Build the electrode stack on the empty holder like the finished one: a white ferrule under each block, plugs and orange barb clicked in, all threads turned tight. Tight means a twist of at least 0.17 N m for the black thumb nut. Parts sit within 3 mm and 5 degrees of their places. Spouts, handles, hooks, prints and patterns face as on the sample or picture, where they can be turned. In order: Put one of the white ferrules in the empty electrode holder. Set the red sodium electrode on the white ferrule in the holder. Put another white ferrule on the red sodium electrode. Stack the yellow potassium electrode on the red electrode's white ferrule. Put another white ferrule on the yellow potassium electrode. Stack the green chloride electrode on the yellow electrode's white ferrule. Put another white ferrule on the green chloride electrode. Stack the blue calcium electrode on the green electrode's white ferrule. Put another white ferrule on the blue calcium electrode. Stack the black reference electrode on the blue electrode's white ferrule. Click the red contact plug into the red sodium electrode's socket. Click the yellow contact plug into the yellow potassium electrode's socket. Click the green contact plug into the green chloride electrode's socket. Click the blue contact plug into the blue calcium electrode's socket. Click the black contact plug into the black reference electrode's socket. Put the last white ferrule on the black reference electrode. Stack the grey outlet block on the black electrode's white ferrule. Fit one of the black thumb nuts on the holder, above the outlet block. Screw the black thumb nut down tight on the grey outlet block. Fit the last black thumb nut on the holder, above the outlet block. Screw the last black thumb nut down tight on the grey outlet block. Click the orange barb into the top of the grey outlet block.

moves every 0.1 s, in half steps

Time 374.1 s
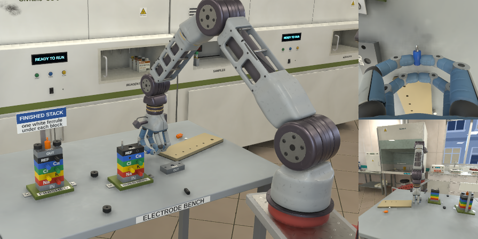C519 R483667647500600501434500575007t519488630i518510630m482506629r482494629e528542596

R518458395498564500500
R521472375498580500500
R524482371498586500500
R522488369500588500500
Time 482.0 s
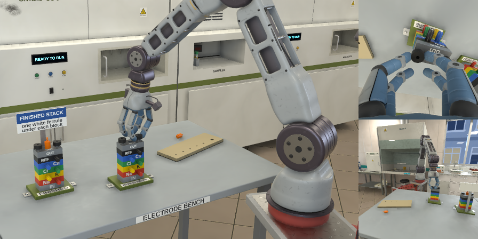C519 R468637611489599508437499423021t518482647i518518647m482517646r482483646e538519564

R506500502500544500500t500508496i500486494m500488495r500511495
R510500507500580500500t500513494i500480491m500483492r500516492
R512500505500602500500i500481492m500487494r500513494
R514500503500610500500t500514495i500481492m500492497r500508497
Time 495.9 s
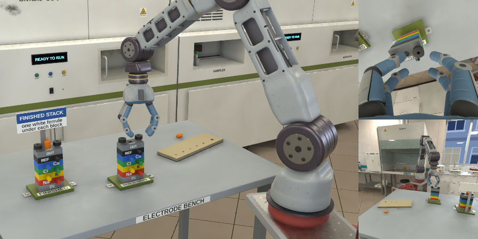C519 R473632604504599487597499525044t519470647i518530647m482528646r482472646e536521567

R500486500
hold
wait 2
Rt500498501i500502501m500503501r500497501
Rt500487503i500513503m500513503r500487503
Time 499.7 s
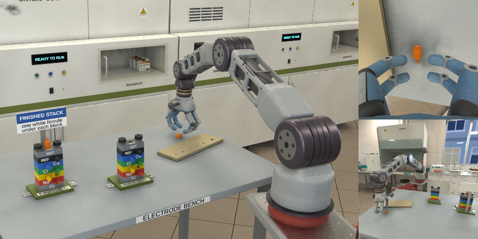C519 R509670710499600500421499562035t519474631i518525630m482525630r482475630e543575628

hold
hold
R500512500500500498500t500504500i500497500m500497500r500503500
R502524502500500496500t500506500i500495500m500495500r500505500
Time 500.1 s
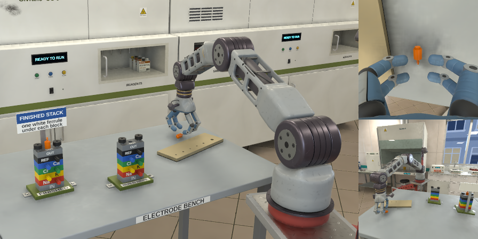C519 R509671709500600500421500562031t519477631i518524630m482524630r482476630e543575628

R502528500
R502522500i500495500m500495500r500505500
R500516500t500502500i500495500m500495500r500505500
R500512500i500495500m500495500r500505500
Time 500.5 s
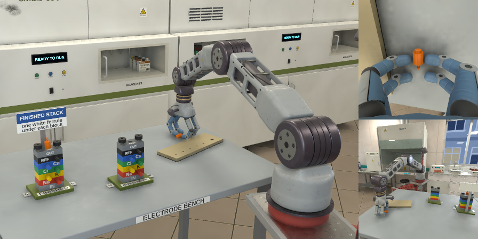C519 R509676710501600500421500562021t519481631i518518630m482518630r482482630e542578629

Rt500503500i500495500m500495500r500505500
Rt500503500i500495500m500495500r500505500
Rt500504500i500495500m500495500r500505500
Rt500504500i500495500m500495500r500505500
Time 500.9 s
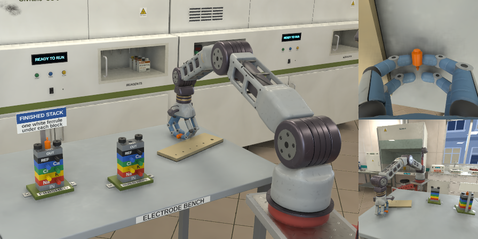C519 R509676710501600500421500562014t519484631i518514631m482512631r482488630e542578629

Rt500499500i500501500m500495500r500505500
Rm500495500r500505500
Rm500495500r500505500
Rm500495500r500505500
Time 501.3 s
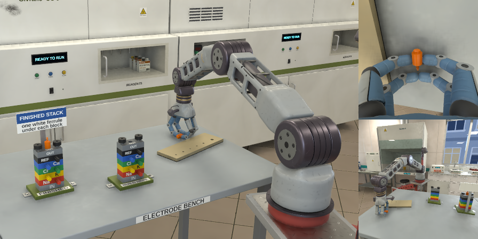C519 R509676710501600500421500562016t519483631i518515631m482507631r482493631e542578629

Rt500507497i500492496m500494496r500506496
Rt500512494i500485492m500488491r500512491
Rt500514492i500480488m500483487r500517487
Rt500512493i500481489r500516489
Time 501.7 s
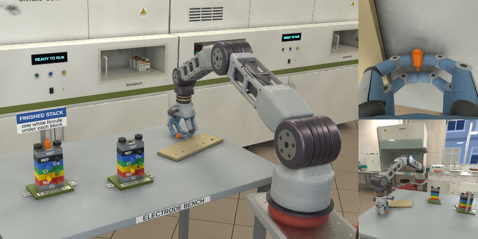C519 R509676710501600500421500562010t519486630i518513630m482505629r482495629e542578629

R498494500t500512493m500484489
R496486494500502500500
R489470475496508502500
R481460455488518503500
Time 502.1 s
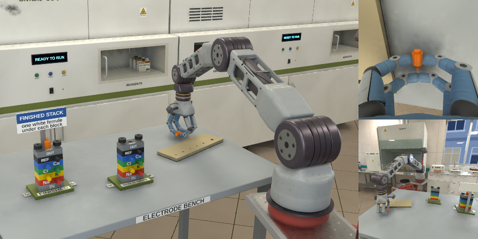C519 R508672706500600498424501565010t519486630i518512630m482505629r482495629e542575628

R468450430471546508500
R461450412455572511500
R458450403445586509500
R458452403438590502500
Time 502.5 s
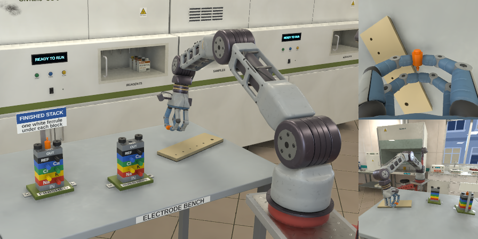C519 R500661687486595471465523591010t519486630i518512630m482505629r482495629e543569625

R458452403432590496500
R460452403430588492500
R460454401427584486500
R460452403423580481500
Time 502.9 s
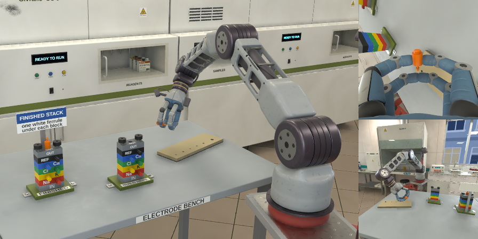C519 R491651666466575443523566572010t519486630i518512630m482505629r482495629e544564624

R458456403419574475500
R458452403417572473500
R458454401416568471500
R460452401412562469500
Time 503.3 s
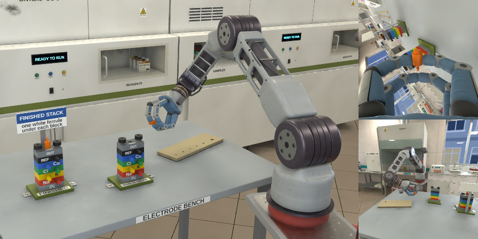C519 R481640644445545430560580505010t519486630i518512630m482505629r482495629e545557620

R460456401408556466500
R460454401408552466500
R458454399406548466500
R458454399406544466500
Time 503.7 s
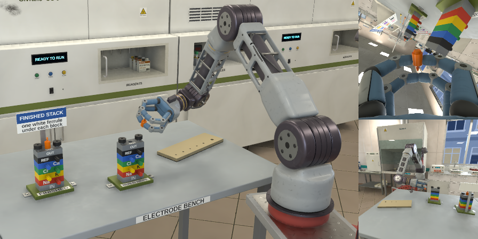C519 R472630623426515434565542437010t519486630i518512630m482505629r482495629e544549613

R456458395414538471500
R456464395427530478500
R465488418455516487500
R477508449482506495500
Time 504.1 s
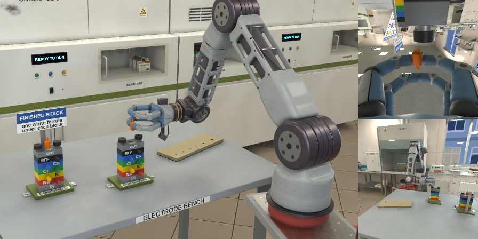C519 R464624605416500445555500416010t519486630i518512630m482505629r482495629e540541603

R489516475
R497514490
R498510498
hold
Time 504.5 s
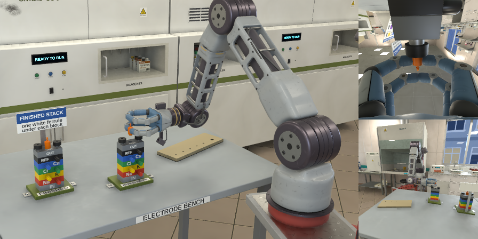C519 R463627602416500446554500416010t519486630i518512630m482505629r482495629e538542603

hold
hold
R502514500t500517489i500475484m500478483r500521484
R502526498500500502500t500518488i500474482m500477481r500523482
R500530498t499519488i500473482m500476481
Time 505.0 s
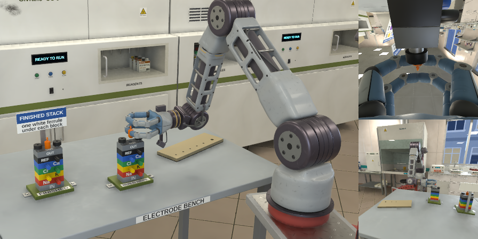C519 R463629602416499445555500416010t519487630i518512630m482505629r482495629e537544605

R498524500t499518488
R500520500
R500516500
R500514500
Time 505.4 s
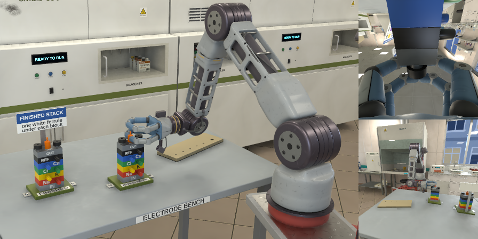C519 R463633602416499445555501416010t518487630i518512630m482505629r482495629e535547607

R500518500
hold
hold
R500504498
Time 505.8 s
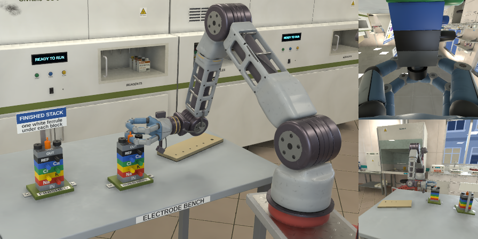C519 R463633602416499445555501416010t518487630i518513630m482505629r482495629e535548607

R500496498
R500496500
hold
hold
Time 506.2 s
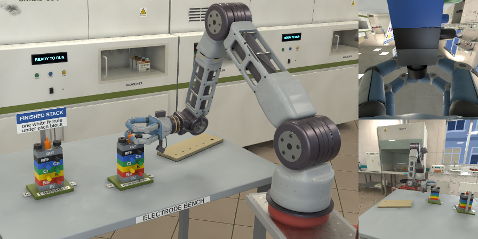C519 R463633602416499445555500416010t518487630i518512630m482505629r482495629e535547606

Rt500510495i500485492m500487492r500513492
R500500500t499500500i500499500m500499500r500501500
Rt500499500i500499500m500500501r500500501
R500500498500498500500i500499500m500500499r500499500
Rt500500499i500500499m500500499
Rt500500499m500501499r500500499
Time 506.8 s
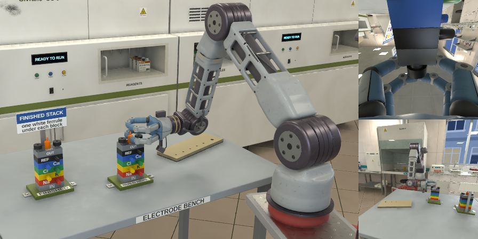C519 R464633602417499445555500417014t518484631i518514631m482507630r482493630e535547607

Rt500496499i500504499m500504499r500496499
R500498500t500492499i500509500m500512500r500488500
R500490500500502500500t500488501i500511500m500515501r500485501
R500480500t500490501i500511500m500516501r500485501
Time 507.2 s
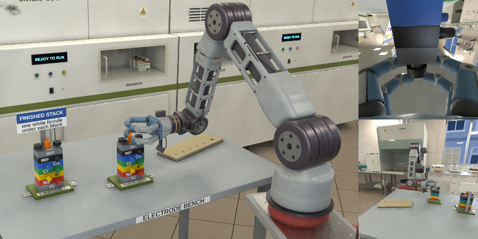C519 R463632602416499445555500416029t518476630i518521630m482516630r482483630e535547606

R504466504t500491502i500511500m500514500r500487500
R512454509t500493503i500510503m500512501r500488501
R523444515t500496501i500506502
R535438522t500499500i500502501
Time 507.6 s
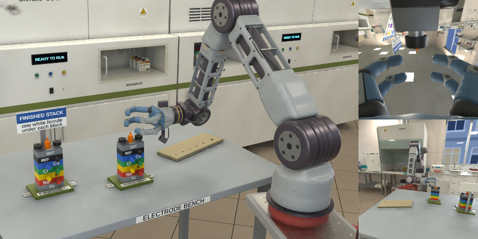C519 R465625603416499445555501416050t518467633i518532632m482531631r482470631e540540603

R544444527r500498501
R544454529
R537468524
R525480516
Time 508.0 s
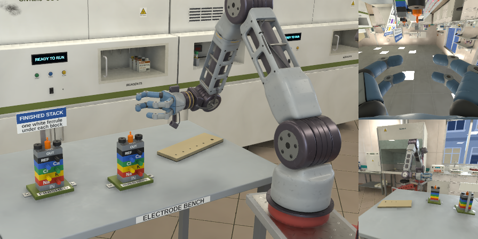C519 R474613610416499446554500416051t518467633i518533632m482533631r482467632e549534600

R512492507
hold
hold
R500500500
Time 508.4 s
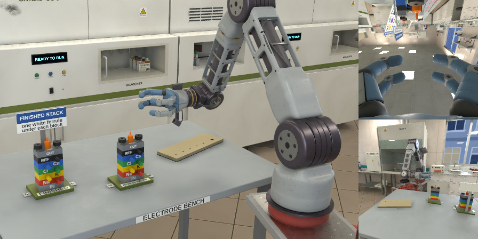C519 R476612610416499445555500416051t518467633i518533632m482533631r482467632e550533600

hold
hold
hold
hold
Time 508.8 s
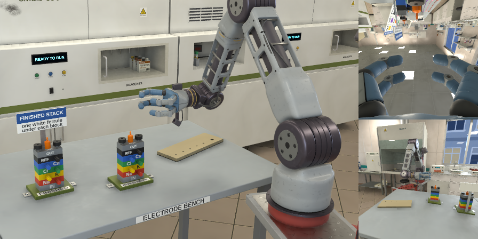C519 R476612610416499445555500416051t518467633i518533632m482533631r482467632e550533600

hold
hold
hold
hold
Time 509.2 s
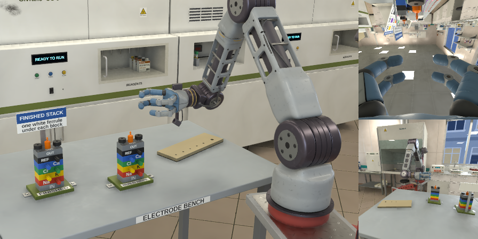C519 R476612610416499445555500416051t518467633i518533632m482533631r482467632e550533600

done
